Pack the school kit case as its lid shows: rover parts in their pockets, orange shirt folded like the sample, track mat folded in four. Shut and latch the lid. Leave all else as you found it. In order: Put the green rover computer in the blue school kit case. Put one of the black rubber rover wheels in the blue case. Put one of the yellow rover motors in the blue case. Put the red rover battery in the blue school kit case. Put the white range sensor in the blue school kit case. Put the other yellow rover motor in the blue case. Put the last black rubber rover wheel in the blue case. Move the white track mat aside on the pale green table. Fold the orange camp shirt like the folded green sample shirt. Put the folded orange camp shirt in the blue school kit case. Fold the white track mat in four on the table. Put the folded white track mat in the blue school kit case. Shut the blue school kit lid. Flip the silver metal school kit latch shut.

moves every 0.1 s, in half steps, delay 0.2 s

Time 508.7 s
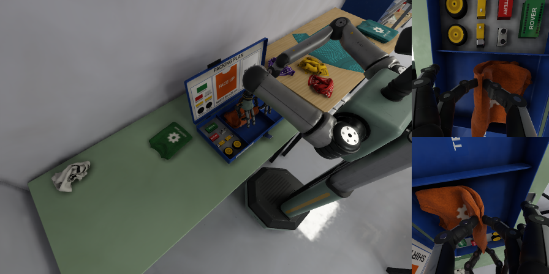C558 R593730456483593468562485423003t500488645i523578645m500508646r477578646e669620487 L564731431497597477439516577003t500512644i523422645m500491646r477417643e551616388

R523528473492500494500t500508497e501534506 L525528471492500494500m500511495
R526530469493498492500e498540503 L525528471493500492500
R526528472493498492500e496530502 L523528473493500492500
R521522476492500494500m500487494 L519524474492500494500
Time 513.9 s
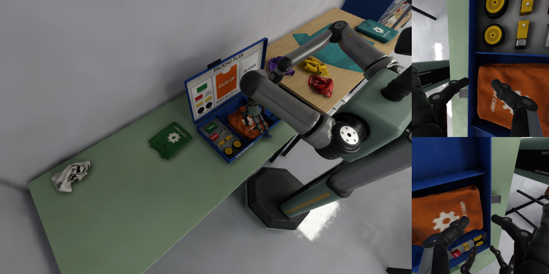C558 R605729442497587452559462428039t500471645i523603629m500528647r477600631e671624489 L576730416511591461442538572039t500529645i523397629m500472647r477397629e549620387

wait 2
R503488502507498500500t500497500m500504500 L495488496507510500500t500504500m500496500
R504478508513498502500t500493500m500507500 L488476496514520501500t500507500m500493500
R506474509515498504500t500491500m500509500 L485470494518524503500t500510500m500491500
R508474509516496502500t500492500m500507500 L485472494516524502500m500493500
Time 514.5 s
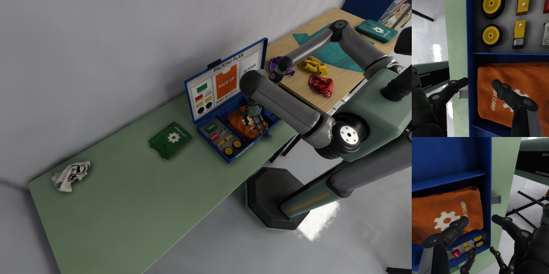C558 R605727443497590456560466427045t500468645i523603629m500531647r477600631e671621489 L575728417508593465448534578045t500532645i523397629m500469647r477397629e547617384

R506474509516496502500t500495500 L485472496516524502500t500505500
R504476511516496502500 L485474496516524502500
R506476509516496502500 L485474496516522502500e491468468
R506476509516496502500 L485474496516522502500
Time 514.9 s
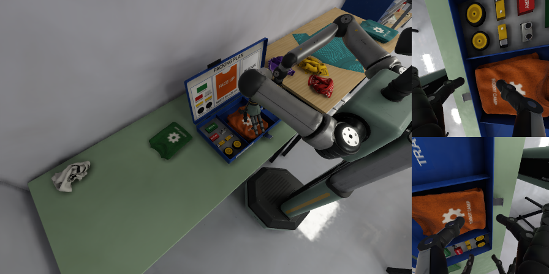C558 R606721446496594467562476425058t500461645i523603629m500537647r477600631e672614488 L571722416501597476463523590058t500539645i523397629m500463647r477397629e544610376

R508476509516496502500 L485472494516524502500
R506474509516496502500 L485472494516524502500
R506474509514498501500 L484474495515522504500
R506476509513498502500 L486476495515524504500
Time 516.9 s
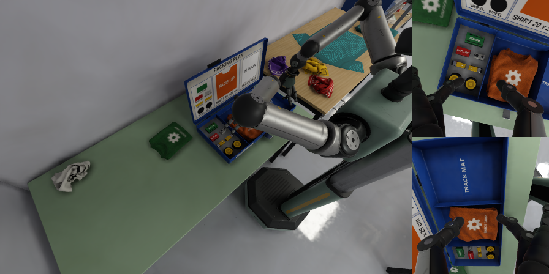C558 R620703462494600503565506424059t500461645i523603629m500537647r477600631e683593484 L551703411474593526566498575059t500539645i523397629m500463647r477397629e535603337

R511492508 L491492496504516508500e493522470
hold
L502498501500500500500
hold
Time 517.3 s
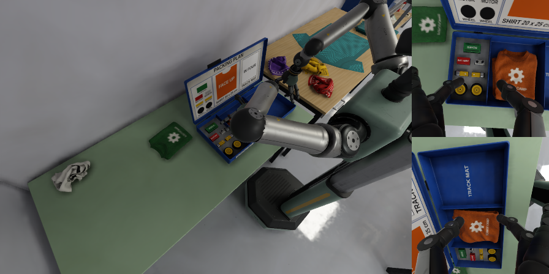C558 R622701464494600506565509424059t500461645i523603629m500537647r477600631e685591483 L549701411472591532576500565059t500539645i523397629m500463647r477397629e534606330

hold
hold
hold
L504498498
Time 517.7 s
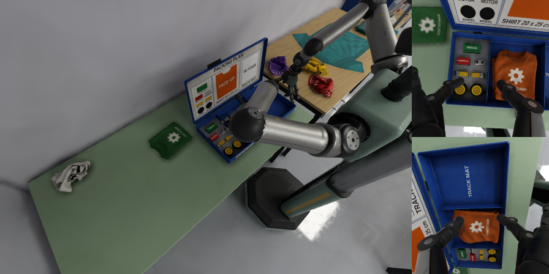C558 R622701465494600506565508424059t500461645i523603629m500537647r477600631e685591483 L549701411473591532576500565059t500539645i523397629m500463647r477397629e534606330

hold
hold
hold
B500503500
B501508500
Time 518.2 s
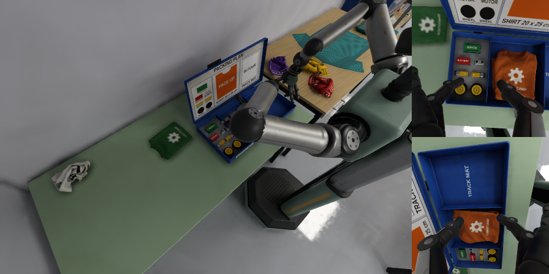C558 R622701465494600506565508424059t500461645i523603629m500537647r477600631e685591483 L549701411473591532576500565059t500539645i523397629m500463647r477397629e534606330

B502514500
B502520500
B502526500
B503531500
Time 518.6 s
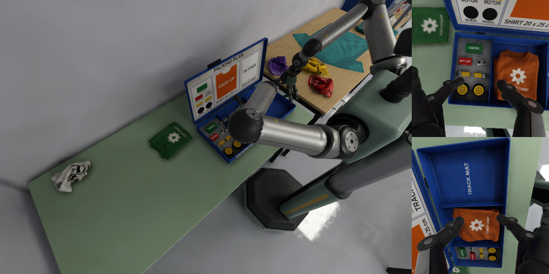C558 R617701462494600506565509424059t500461645i523603629m500537647r477600631e681591480 L545701408472591532576500565059t500539645i523397629m500463647r477397629e529606327

B504536500
L500498497 B504540500
B504544500
B505549500
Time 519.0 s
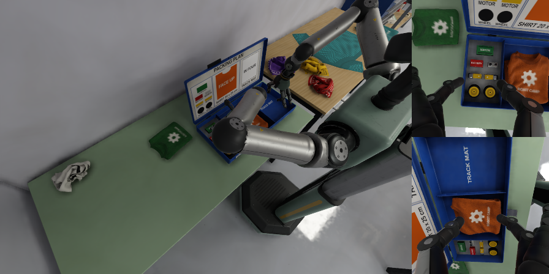C558 R604701453494600506565509424059t500461645i523603629m500537647r477600631e668591471 L532701399473591532576500565059t500539645i523397629m500463647r477397629e516606318

B506553500
B506557500
B506560500
B506563500
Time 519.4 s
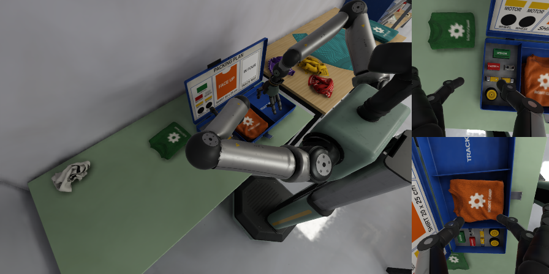C558 R585701440494600506565508424059t500461645i523603629m500537647r477600631e649591458 L513701386473591532576500565059t500539645i523397629m500463647r477397629e497606305

B507565500
B507566500
R501498498 B507568500
B507569500
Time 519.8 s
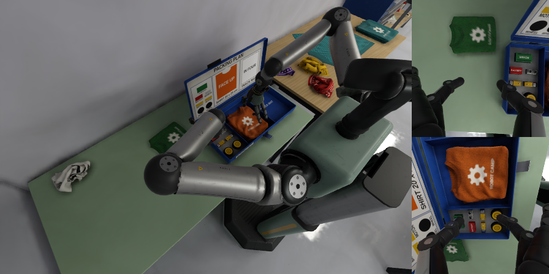C558 R561701423494600506565509424059t500461645i523603629m500537647r477600631e625591442 L489701369473591532576500565059t500539645i523397629m500463647r477397629e474606288

B507570500
B507569500
B507569500
B506567500
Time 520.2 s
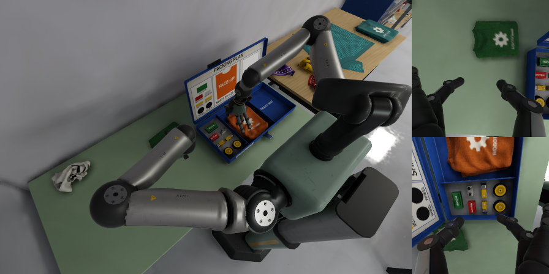C558 R536701405494600506565508424059t500461645i523603629m500537647r477600631e599591424 L463701352473591532576500565059t500539645i523397629m500463647r477397629e448606271

B506566500
B507565500
B507561500
B506558500
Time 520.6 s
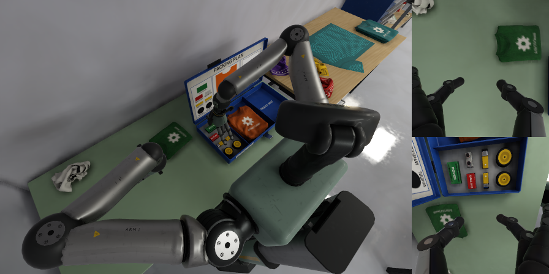C558 R511701388494600506565509424059t500461645i523603629m500537647r477600631e575591407 L439701334473591532576500565059t500539645i523397629m500463647r477397629e424606254

B505556500
B505552500
B505548500
B505544500
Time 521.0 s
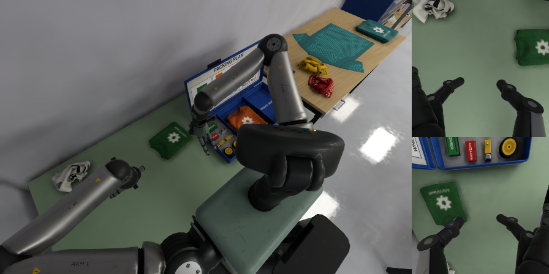C558 R491701374495600506565508424059t500461645i523603629m500537647r477600631e555591393 L418701320473591532576500565059t500539645i523397629m500463647r477397629e404606240

B504539500
B503533500
B503529500
B502523500
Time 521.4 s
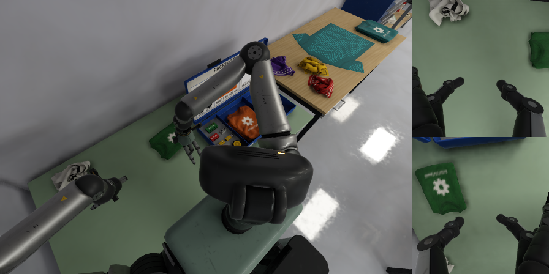C558 R476701364495600506565508424059t500461645i523603629m500537647r477600631e540591383 L403701310473591532576500565059t500539645i523397629m500463647r477397629e389606230

B502518500
B501512500
B501506500
hold
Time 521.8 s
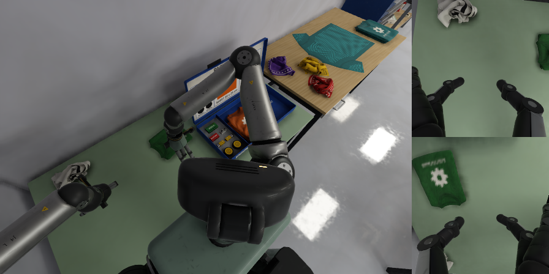C558 R469701359494600506565509424059t500461645i523603629m500537647r477600631e534591378 L397701305473591532576500565059t500539645i523397629m500463647r477397629e382606225

hold
hold
hold
hold
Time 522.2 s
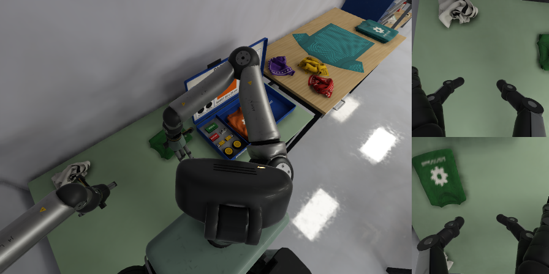C558 R470701360494600506565508424059t500461645i523603629m500537647r477600631e533591378 L397701306473591532576500565059t500539645i523397629m500463647r477397629e382606225

L473508509502500504500
L443516522501498508500e490528503
L432520526502498511500e489536504
L435520526503498510500e492530504
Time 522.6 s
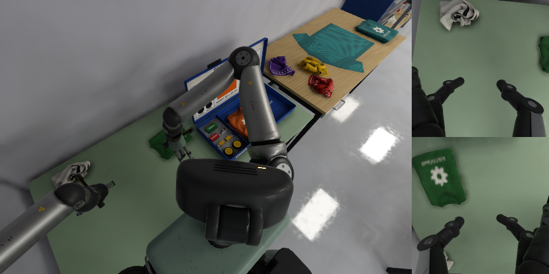C558 R469701359494600506565509424059t500461645i523603629m500537647r477600631e533591378 L390703308470590532575502566059t500539645i523397629m500463647r477397629e381609225

L435518526503498510500e494524505
L436516524503500512500e494522511
L438518526503500512500e495520514
L435518526504498511500e497514518
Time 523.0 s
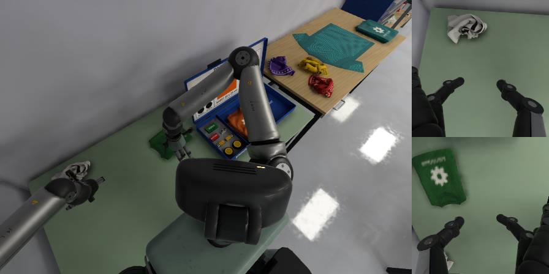C558 R469701359494600506565509424059t500461645i523603629m500537647r477600631e533591378 L375708314463587533574506566059t500539645i523397629m500463647r477397629e379614226

L434518528504498511500
L435518526503498510500e495528516
L436518524503498510500e495534514
L440518523504498511500e496528515
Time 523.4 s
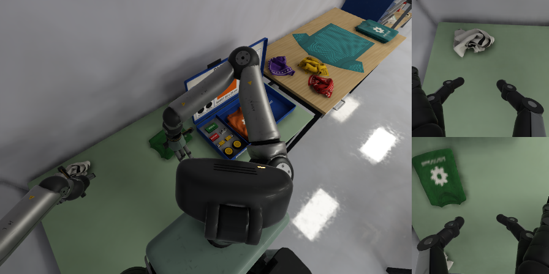C558 R469701359494600506565509424059t500461645i523603629m500537647r477600631e533591378 L360712321456583535573511568059t500539645i523397629m500463647r477397629e378619229

L464508515e498516513
hold
hold
L504498498
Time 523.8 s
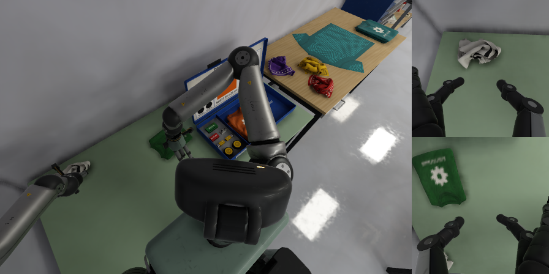C558 R469701359494600506565508424059t500461645i523603629m500537647r477600631e533591378 L351715324452580536572513568059t500539645i523397629m500463647r477397629e378622231

L500502500t500498500m500502500
L488526506503502500500t500495500m500505500
L479552511506502499500
L473564512507502500500t500495500m500505500
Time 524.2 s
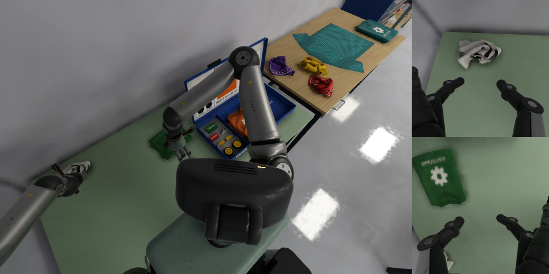C558 R469701359494600506565509424059t500461645i523603629m500537647r477600631e533591378 L350717325452580537572512568056t500538645i523397629m500464647r477397629e378624231

L472564514507502500500t500495500m500505500
L472564514507502500500t500495500m500505500
L473562512508502499500t500498500m500503500
L473564512508502499500t500492498i500503503m500512497r500502501
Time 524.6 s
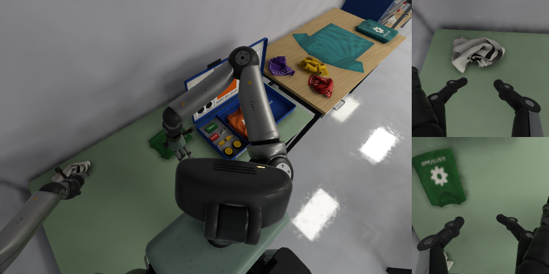C558 R469701359494600506565508424059t500461645i523603629m500537647r477600631e533591378 L343732328453578541573509568045t500532645i523397629m500470647r477397629e377632234

L474560511507502500500t500498500i500500501m500501500r500500499
L487534508504502501500t500494499i500502502m500508498r500501501
L498508503t500501501i500499499m500496501r500498499
Li500499499m500496501
